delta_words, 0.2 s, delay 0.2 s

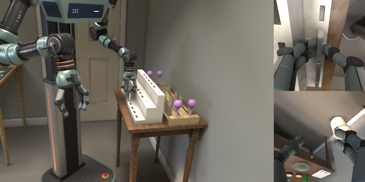R -206 365 708, 17 98 -12, 57 0 82, 56, tips 0 -37 145, 12 36 146, -12 36 146. L -18 543 1351, 3 100 1, -97 4 -23, 7, tips 0 13 146, 12 -11 147, -12 -11 147. Base. Camera 630, 2 37 93, 100 -6 0

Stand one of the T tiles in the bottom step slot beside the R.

R right 0 open 1t500500500i500500500m500500500 L left 1 up 4 open 9t500504500i500496500m500495500 B500500500
